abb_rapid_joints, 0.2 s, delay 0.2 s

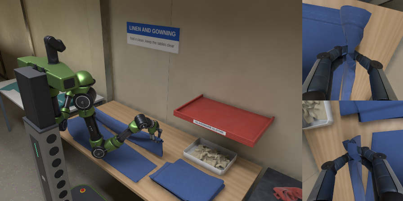R joints 46 3 130 32 -83 144, 448 -490 186, 30 -14 -95, -95 0 -30, 0, tips 0 -4 144, 12 10 146, -12 10 146. L joints 36 -4 133 31 -79 152, 458 399 159, 30 0 -95, 95 0 30, 0, tips 0 3 145, 12 -14 146, -12 -12 147. Torso joints 580. Base. Camera -567 -1325 1107, 68 60 -43, 67 -74 1
T_ROB_R: MoveAbsJ [45.6,3.0,130.2,32.0,-83.1,144.0], vmax, fine, tool0;
T_ROB_R: g_MoveTo 0.0;
T_ROB_R: Set_thumb [0.0,-3.8,143.8];
T_ROB_R: Set_index [11.5,9.7,145.8];
T_ROB_R: Set_middle [-11.5,9.6,145.7];
T_ROB_L: MoveAbsJ [36.5,-4.0,133.0,30.7,-79.2,152.1], vmax, fine, tool0;
T_ROB_L: g_MoveTo 0.0;
T_ROB_L: Set_thumb [0.0,3.4,144.9];
T_ROB_L: Set_index [11.5,-13.9,146.2];
T_ROB_L: Set_middle [-11.5,-12.4,146.5];
Set_torso [580.0];
Set_base [0.0,0.0,0.0];

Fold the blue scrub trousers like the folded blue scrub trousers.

T_ROB_R: MoveAbsJ [56.4,-6.1,131.9,44.6,-79.9,134.0], vmax, fine, tool0;
T_ROB_R: Set_thumb [0.0,20.1,128.8];
T_ROB_R: Set_index [11.5,-11.0,135.6];
T_ROB_R: Set_middle [-11.5,-11.1,135.6];
T_ROB_L: MoveAbsJ [43.7,-13.3,135.7,39.5,-73.0,142.8], vmax, fine, tool0;
T_ROB_L: Set_thumb [0.0,-22.8,127.8];
T_ROB_L: Set_index [11.5,8.4,135.8];
T_ROB_L: Set_middle [-11.5,10.6,135.4];
Set_base [0.0,0.2,0.0];
